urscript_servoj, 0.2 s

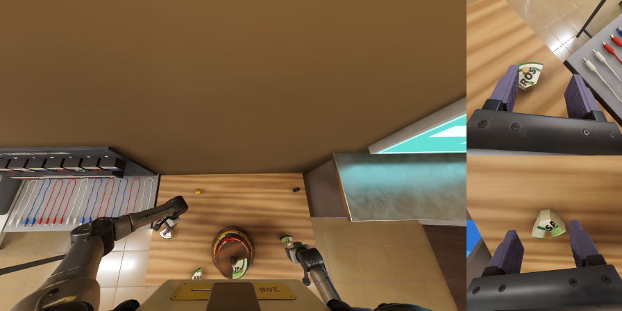R joints -47 20 -6 105 11 -56 1, 52 -310 969, 0 0 -100, -20 98 0, 64. L joints 19 39 -85 77 45 -99 10, 167 374 971, -56 60 -57, 73 68 0, 64. Torso joints 755. Base. Head 0 69. Camera 216 0 1878, 36 0 -93, 0 -100 0
servoj([-0.8172, 0.3502, -0.1016, 1.8328, 0.1957, -0.9800, 0.0139]) # right
rq_move(82) # right
servoj([0.3377, 0.6754, -1.4776, 1.3373, 0.7782, -1.7290, 0.1701]) # left
rq_move(83) # left
set_torso([0.755])
set_base([0.000, 0.000, 0.0000])
set_head([-0.0012, 1.2001])

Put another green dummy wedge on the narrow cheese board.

servoj([0.3392, 0.7274, -1.5959, 1.4942, 0.5691, -1.6673, 0.1141]) # left
set_base([0.000, 0.000, 0.0001])
set_head([-0.0034, 1.2002])
